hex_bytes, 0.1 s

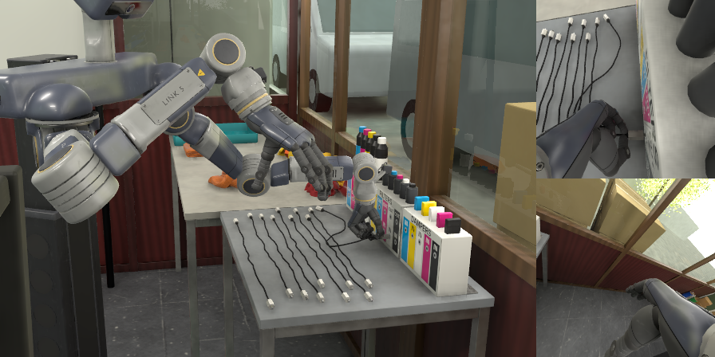R 38 296 984, 0 100 0, 95 0 -32, 96, tips 15 -12 123, 21 106 124, 4 106 125, -13 107 122, -28 104 102. L 317 660 1658, 50 83 -24, 50 -50 -70, 0, tips 13 -40 106, 19 -53 108, 7 -45 63, -10 -43 56, -22 -42 51. Base. Camera 692, 0 28 96, 100 0 0

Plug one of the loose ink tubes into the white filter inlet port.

80080080080080080000080080080080080080080080080080080080080080080081A81181380681F7F0FEA800800800800800800800800800800800800800800800800800800
